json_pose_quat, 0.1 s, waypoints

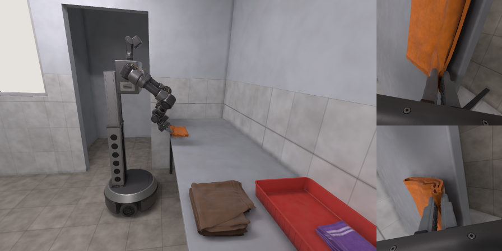R 417 -105 42, 73 0 -68, -68 0 -73, 8. L 417 107 41, 73 1 -68, -68 0 -73, 7. Base. Camera 310 -1749 638, 16 94 -30, 99 -15 4
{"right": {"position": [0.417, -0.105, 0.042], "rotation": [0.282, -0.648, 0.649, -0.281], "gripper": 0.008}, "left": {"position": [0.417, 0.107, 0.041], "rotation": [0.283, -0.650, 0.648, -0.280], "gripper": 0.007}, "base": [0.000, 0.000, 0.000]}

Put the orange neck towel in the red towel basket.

{"right": {"position": [0.428, -0.104, 0.057], "rotation": [0.239, -0.665, 0.666, -0.238], "gripper": 0.005}, "left": {"position": [0.428, 0.105, 0.058], "rotation": [0.238, -0.668, 0.665, -0.235], "gripper": 0.004}}
